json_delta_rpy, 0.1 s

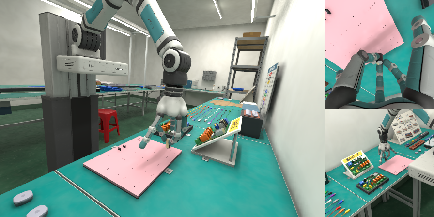R 653 -102 68, 0 0 -100, 100 2 0, 15, tips 0 -15 146, 99 -32 140, 9 13 146, -9 13 146, -105 -34 137. Base. Camera 850 -522 275, -47 86 -22, 86 50 9

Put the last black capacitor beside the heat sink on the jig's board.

{"arm": {"position": {"x": -2.0, "y": 8.8, "z": 9.1}, "rotation": {"roll": 0.2, "pitch": 0.1, "yaw": 6.7}, "grip": 0.00}}
